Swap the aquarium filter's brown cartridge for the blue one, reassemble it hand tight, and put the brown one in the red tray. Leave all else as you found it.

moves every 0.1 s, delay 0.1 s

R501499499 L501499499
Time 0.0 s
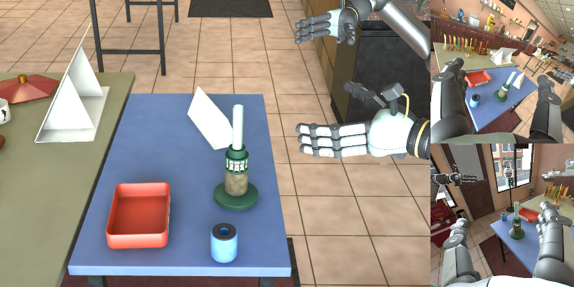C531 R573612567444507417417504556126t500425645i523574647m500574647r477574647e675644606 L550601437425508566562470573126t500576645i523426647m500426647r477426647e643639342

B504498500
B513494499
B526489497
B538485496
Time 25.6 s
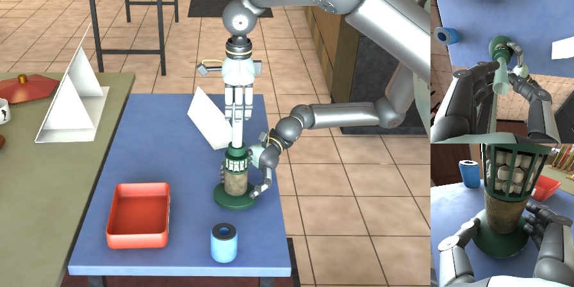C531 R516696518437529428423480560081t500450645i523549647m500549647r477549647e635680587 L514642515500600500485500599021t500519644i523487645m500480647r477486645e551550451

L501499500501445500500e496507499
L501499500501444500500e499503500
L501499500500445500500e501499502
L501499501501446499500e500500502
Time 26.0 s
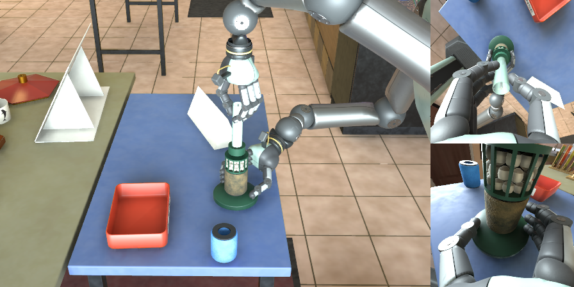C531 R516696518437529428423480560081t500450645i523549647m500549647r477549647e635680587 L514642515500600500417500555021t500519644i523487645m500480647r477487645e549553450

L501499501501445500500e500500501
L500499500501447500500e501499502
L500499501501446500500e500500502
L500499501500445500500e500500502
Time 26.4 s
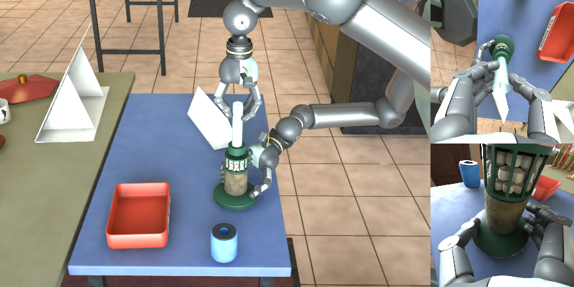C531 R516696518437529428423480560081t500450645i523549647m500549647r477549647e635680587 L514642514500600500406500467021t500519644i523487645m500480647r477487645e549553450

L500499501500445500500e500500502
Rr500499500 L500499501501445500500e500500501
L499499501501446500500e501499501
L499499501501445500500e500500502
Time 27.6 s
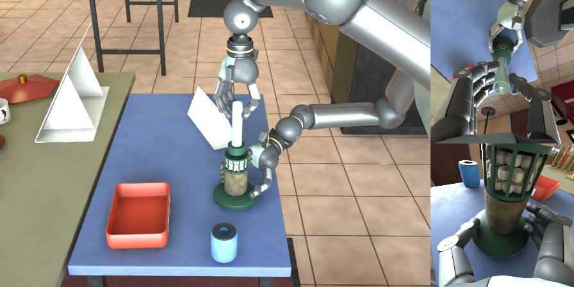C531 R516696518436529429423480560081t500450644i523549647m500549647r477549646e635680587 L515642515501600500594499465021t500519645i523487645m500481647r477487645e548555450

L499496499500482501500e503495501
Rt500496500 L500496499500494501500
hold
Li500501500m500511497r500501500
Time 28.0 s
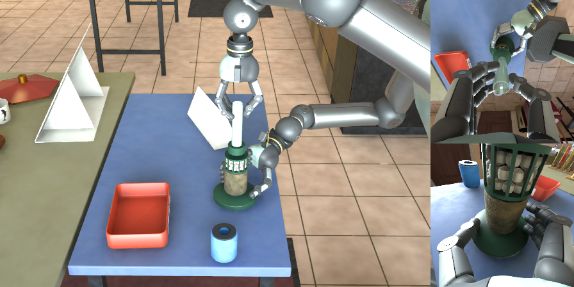C531 R516696518436529428423480560081t500450644i523549647m500549647r477549646e635680587 L515641515500600500599500488021t500519645i523487645m500481647r477487645e548554450

Lt500493498m500508498
L499497498500502500500t500498499i500500501m500503499r500501500
L500498498500503500500t500500499i500499500m500499500r500499500
Rt500496501 L500498499t500500499r500498500
L500498499500504500500t500500499i500498499m500499499
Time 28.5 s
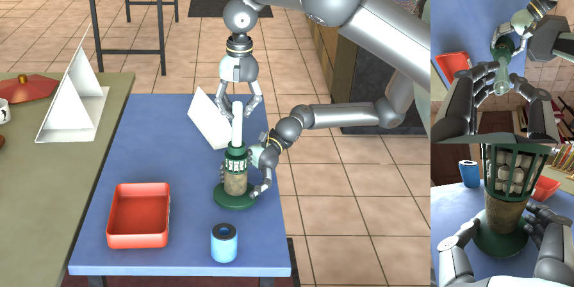C531 R516696518436529428423480560081t500450645i523549647m500549647r477549646e635680587 L514641515500600500599500485024t500521645i523487645m500480648r477487645e549554450

L500500499500522500500i500498500m500498500r500498500
L500502499500541500500t500502500i500496500m500496500r500496500
L500502499500550500500t500504500i500493501m500495500r500493501e508489504
L500502499500554500500t500505500i500492501r500493501
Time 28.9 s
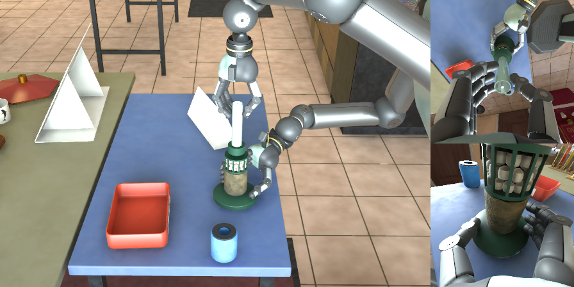C531 R516696518437529428423480560081t500450646i523549647m500549647r477549646e635680587 L514641515500600500589500455026t500522645i523485645m500478647r477485645e549552450

Rt500495499 L500501499500555500500t500505500i500494501m500499499r500494501
L501500499500554500500t500502500i500496501r500496501e509489506
L501499499500554501500r500497501
L501499499500554501500t500499500i500498501
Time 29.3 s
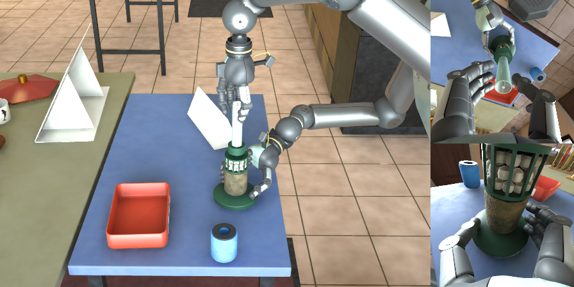C531 R516696518437529428423480560081t500450645i523549647m500549647r477549646e635680587 L514642515500600500518500402034t500527645i523477646m500476647r477477646e555545453

L500500500499555500500e511489509
L500500499499556500500e508492507
L501500499500554500500e502498502
L500500499500554500500e500500500
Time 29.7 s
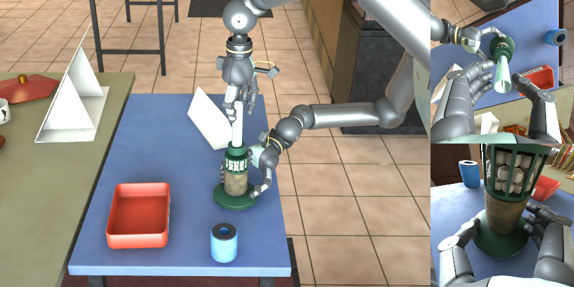C531 R516696518436529428423480560081t500450645i523549647m500549647r477549646e635680587 L514642515500600500439500421033t500527645i523476647m500476646r477476646e558542455

L500499499500554501500e500501501
L500499500500556501500e499501500
L500500499500556500500e498502500
L500500499499555500500e499501501
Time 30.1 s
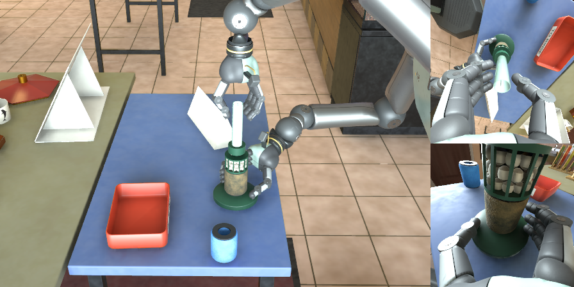C531 R516696518436529428423480560081t500450645i523549647m500549647r477549646e635680587 L514642515500600500400500491033t500526645i523476647m500476646r477476646e558542455

L501500499499554500500e500500502
L501499500500555500500e500501500
L500499499500554500500e499502499
L500500499500555501500
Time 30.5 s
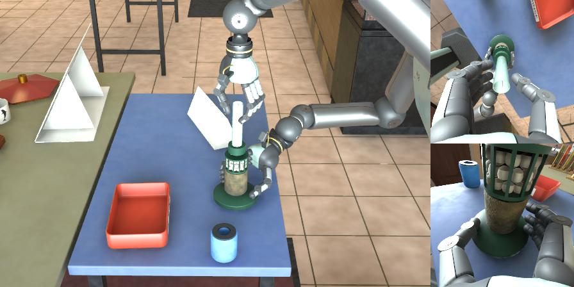C531 R516696518436529428423480560081t500450645i523549647m500549647r477549646e635680587 L514642515500600500426500567033t500526645i523476647m500476646r477476646e558542455

L500500499500555501500e501499502
L501499500500555500500e498502500
L500500499500553500500e499501501
L500500499500554500500e500500502
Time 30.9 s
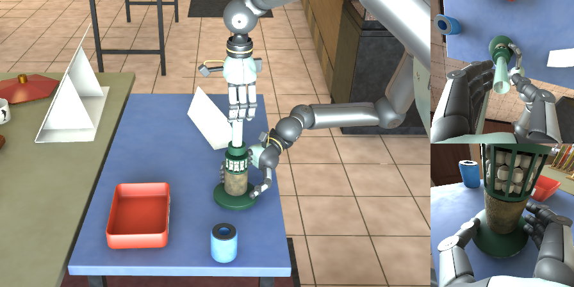C531 R516696518436529428423480560081t500450645i523549647m500549647r477549646e635680587 L514642515500600500489500599033t500526645i523476647m500476646r477476646e558542455

L500500499500554501500e499501501
L500499499500556501500e499502500
Rr500500501 L501500499499555500500
L501500499499553500500t500498500i500502500m500501500r500501500e506495506
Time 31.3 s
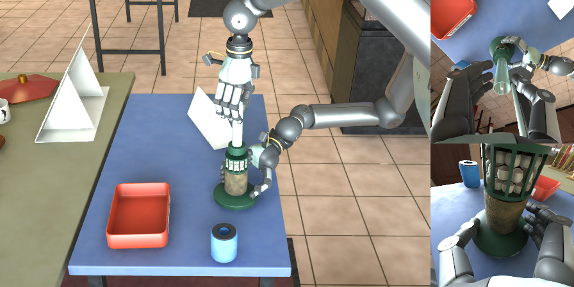C531 R516696518437529428423480560081t500450645i523549647m500549647r477549646e635680587 L514642515500600500566500576033t500526645i523476647m500476646r477476646e558542455

L500499500500544500500t500495500i500505500m500505500r500505500
Rt500496500 L500499499500534500500
L500500499500519500500t500495500i500505500m500505500
Lt500495500i500505500m500505500r500505500
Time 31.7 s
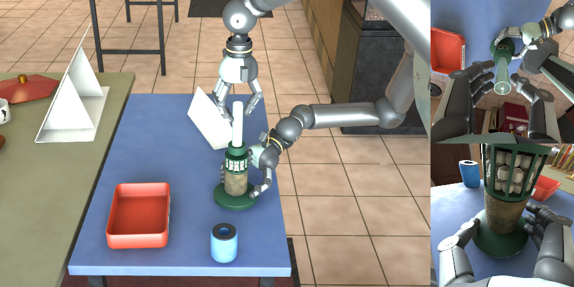C531 R516696518436529428423480560081t500450645i523549647m500549647r477549647e635680587 L514642515500600500599500515025t500523645i523480647m500480646r477480646e561539458

Lt500499500i500501500m500500499r500500501
L500500499500496500500t500496498i500501499m500502499r500501499
L501500499501477500500t500492497i500502499m500504499r500502499
Rr500500499 L501499499501456500500t500490496i500503498r500504498
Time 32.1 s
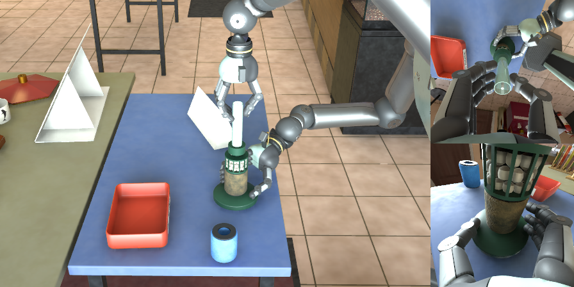C531 R516696518436529428423480560081t500450645i523549647m500549647r477549647e635680587 L514642515500600500599500515023t500521645i523482646m500481646r477482647e561539458

L500499499500447500500t500492497i500503499m500506498
L500499499500445500500t500492497i500503499m500508498r500503499
L500499499501444500500
L500499499501444500500
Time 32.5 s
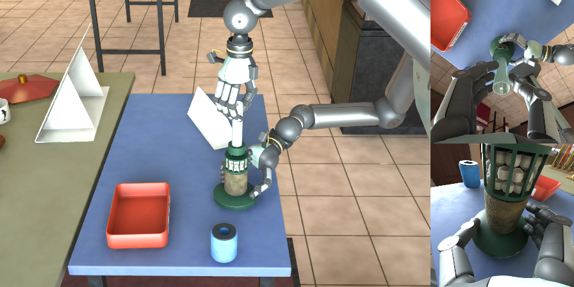C531 R516696518437529428423480560081t500450645i523549647m500549647r477549646e634680587 L514642515500600500564500577021t500519644i523485645m500480646r477485645e557543454

L500499499500445499500r500501500
L500499500500445499500
Rr500499501 L500499500501444500500i500501500
L501499499501446500500t500493498m500509497
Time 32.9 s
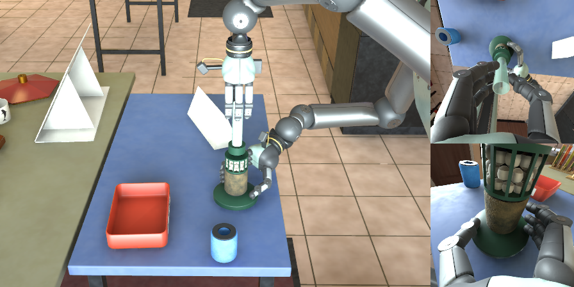C531 R516696518437529428423480560081t500450645i523549647m500549647r477549646e634680587 L514642515500600500475500597021t500518644i523486645m500480647r477486645e551551451

L501499499500446500500e496506500
L500499500500445499500r500501500e499502502
L501499500501446500500e501499502
L501499500501446500500m500510497e500500501
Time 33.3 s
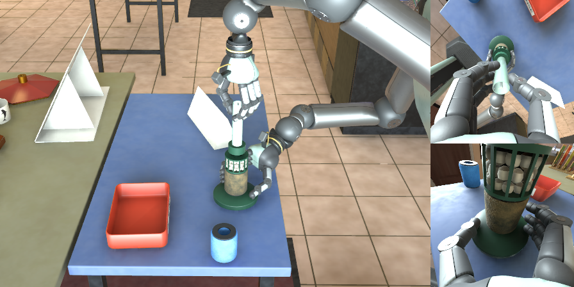C531 R516696518437529428423480560081t500450645i523549647m500549647r477549647e635680587 L514641515500600500412500547021t500518644i523487645m500480647r477487645e550552450

L501499500501446500500e500500502
L500499500501445500500e500500502
L500499501501446500500e499501502
L500499501501446500500e500500502
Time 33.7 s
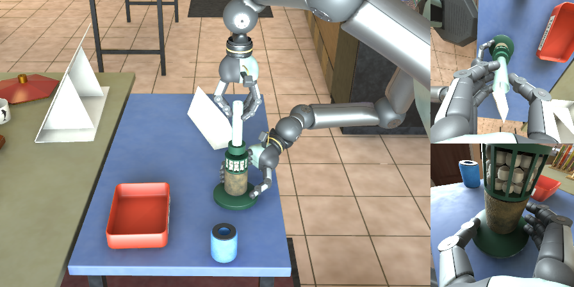C531 R516696518437529429423480560081t500450645i523549647m500549647r477549647e635680587 L514641515500600500405500468021t500518644i523487645m500480647r477487645e550552450

L500499501501445500500e500500502
L500499501500445500500e500500502
L499499501501445500500e500500502
L499500501501445500500e500501501
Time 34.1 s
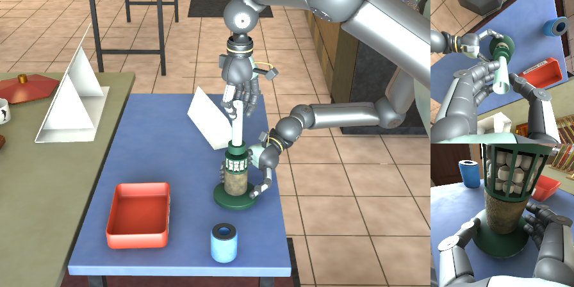C531 R516696518436529429423480560081t500450645i523549647m500549647r477549647e635680587 L514641515500600499460499408021t500519644i523487645m500480647r477487645e550552450

L500499500501446500500e500500501
L499499500501446500500e499501501
Rt500496499 L499499500501446500500e500500502
L499498500500445500500e501499502
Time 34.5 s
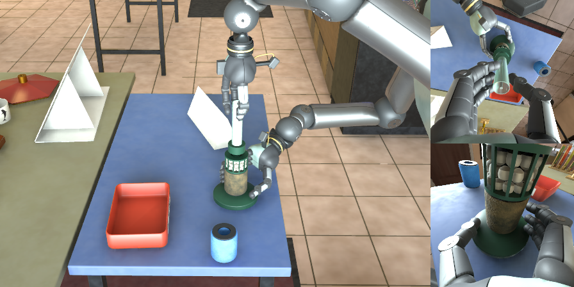C531 R516696518436529429423480560081t500450645i523549647m500549647r477549647e635680587 L515641515500600500530500405021t500519644i523487645m500480646r477487645e550552450

L500498500500444500500t500492497i500501500e500501502
L501498500501447500500
Rt500496500 L501498499501456500500
L500498498500467500500t500492498e499502500
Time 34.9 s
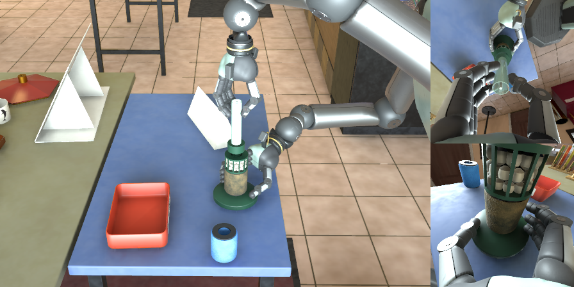C531 R516696518436529429423480560081t500450644i523549647m500549647r477549647e635680587 L514640515500600500594500465021t500518644i523488645m500480647r477487645e549554450

L500499499500482500500
L501499500500494500500
hold
Lm500512497r500501500
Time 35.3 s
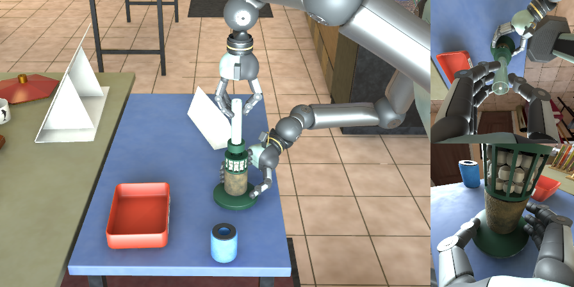C531 R516696518436529429423480560081t500450644i523549647m500549647r477549647e635680587 L514640515500600500599500487021t500518644i523488645m500480647r477487645e549554450

L500498499
Rt500496501 L499492497500502500500
L497487495500504500500
L493492489500509500500
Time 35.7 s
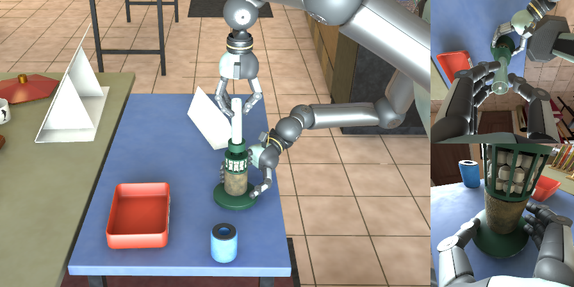C531 R516696518437529428423480560081t500450645i523549647m500549647r477549647e635680587 L514638515500600500599500485021t500518644i523488645m500480647r477488645e550552450

L489500484500514500500e502496492
L487508482500517500500e500498491
L486511481500519501500
L485514480500519501500
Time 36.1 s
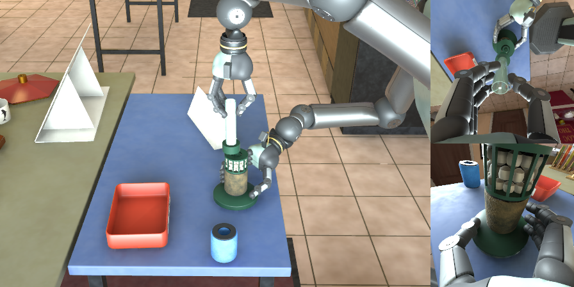C531 R516696518437529428423480560081t500450645i523549647m500549647r477549647e635680587 L509639508500600500593500464021t500518644i523488645m500480647r477488645e550551446

Rt500496499 L486515480500518500500
L486517481501518500500
L486518481501518501500
L486522480500519501500
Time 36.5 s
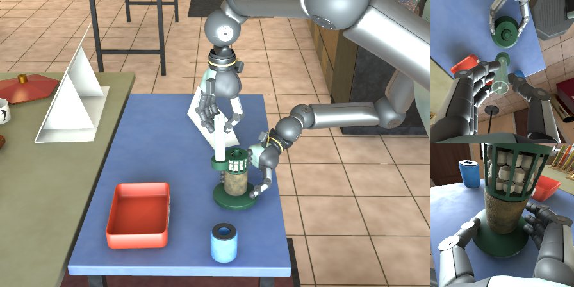C531 R516696518437529428423480560081t500450645i523549647m500549647r477549647e635680587 L503646500500600501580501440021t500518644i523488645m500480647r477488645e548554441

L486526481500519501500
L487533482500518501500e489521493
L488540483500516501500e486529492
L490544487500512500500e486533494
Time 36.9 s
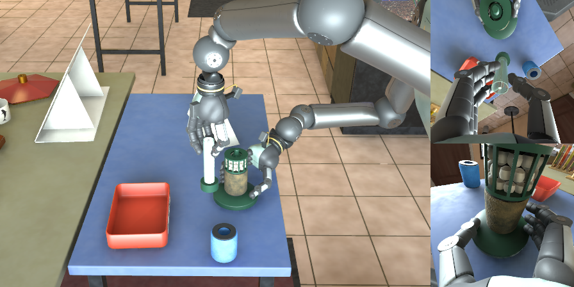C531 R516696518436529429423480560081t500450645i523549647m500549647r477549647e635680587 L497657493499600501562501422021t500518644i523488645m500480647r477488645e545559438

L494544492500508500500
L498533496
Rr500498500 L500521499
Rt500496500 L501513500i500501500m500513496
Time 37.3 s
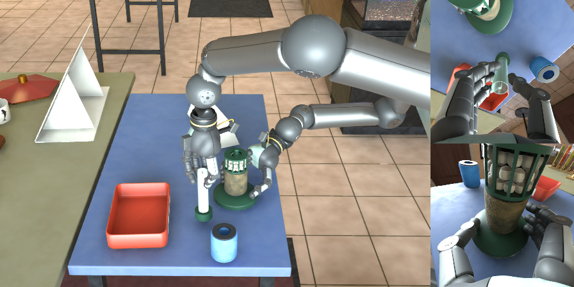C531 R516696518437529428423480560081t500450645i523549647m500549647r477549647e635680587 L494675489500600501552501414021t500518644i523488645m500480647r477488645e540571436

L501509500t500495498m500510497
Lt500498499m500503499
Rr500499500 Lt500501500i500499500m500499500
Li500498500r500499500
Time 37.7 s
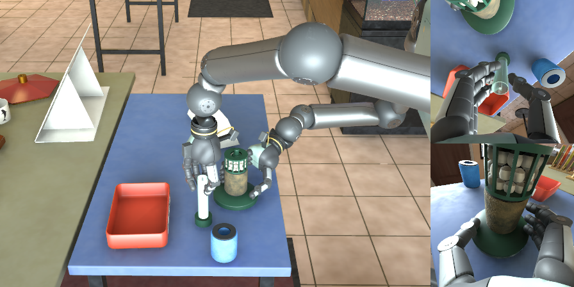C531 R516696518436529428423480560081t500450645i523549647m500549647r477549646e635680587 L494679489499600501552502414023t500519644i523489645m500478647r477488645e540573436

Lt500501500m500499500r500498500
Lt500501500i500498500m500499500
Lt500503500i500496500m500497500r500496500
Lt500507500i500492501m500495500r500492501
Li500491501m500497499r500491501
Lt500504500i500493501m500500499r500493501
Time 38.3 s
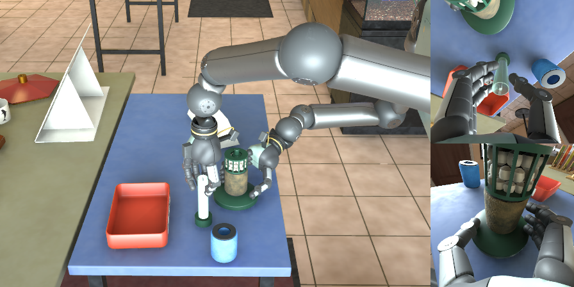C531 R516696518437529428423480560081t500450645i523549647m500549647r477548646e635680587 L494679489499600501552502414030t500523645i523483645m500475647r477483645e540574437

L500498499i500496501
L500492499t500504500i500494501m500498500r500494501
L500484500t500507500i500491501m500494500r500491501
L501476500499500499500t500510500i500489500m500491500r500489500
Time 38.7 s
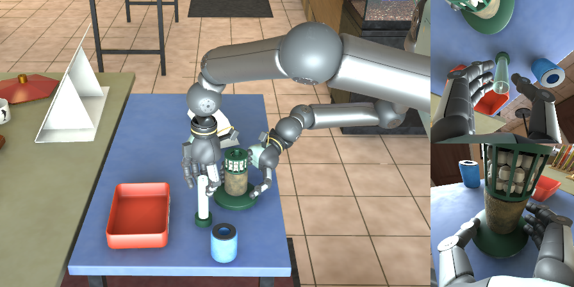C531 R516696518437529428423480560081t500450645i523549647m500549647r477548646e635680587 L494677489499600501552502414035t500527645i523476646m500474647r477476646e540572436

L501471500t500512500i500488500m500489500r500488500
L501477500t500512500i500488500m500488500r500488500
L500485500499504500500t500513500i500488500m500488500r500488500
L500493499499523500500t500512500i500489500m500489500r500489500
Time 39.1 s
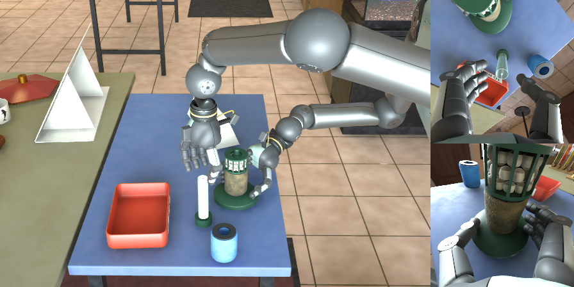C531 R516696518437529428423480560081t500450645i523549647m500549647r477548646e635680587 L494666489500600500551500414059t500539645i523462646m500462647r477462646e542567437

L500498500500543500500e500498503
Rt500497501r500500501 L500500500500551500500t500505500e499502501
L500500499499553500500e500501501
L501500499499554500500e499502502
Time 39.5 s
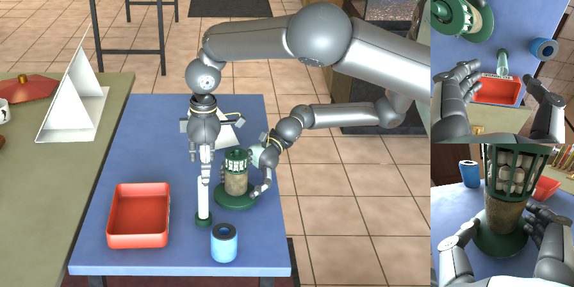C531 R516696518437529428423480560081t500450645i523549647m500549647r477549647e635680587 L494665489500600500491500400077t500548645i523453646m500453647r477454646e542566437

L501500500500554500500
Rt500496500 L500500500500553500500e500500501
Rt500496499r500499500 L500499500500554501500e499502501
L500500500499553501500e500501502
